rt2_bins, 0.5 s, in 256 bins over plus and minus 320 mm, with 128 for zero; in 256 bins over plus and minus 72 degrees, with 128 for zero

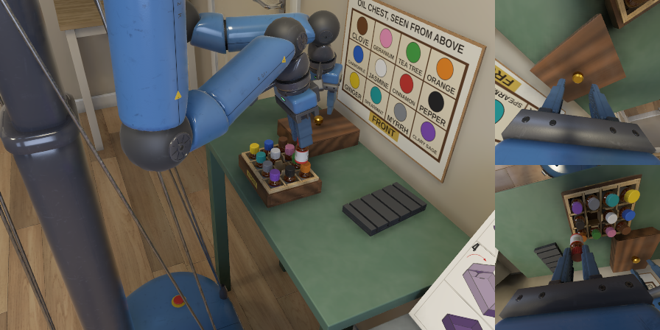R 363 -81 156, 21 -1 -98, 0 100 -1, 20. L 518 105 104, 14 15 -98, -71 70 0, 46. Base. Camera -34 -762 657, 30 75 -59, 92 -38 -1

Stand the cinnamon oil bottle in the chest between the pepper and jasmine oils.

0 122 145 116 128 128 128 254 128 128 128 128 128 128 129 128 128 128
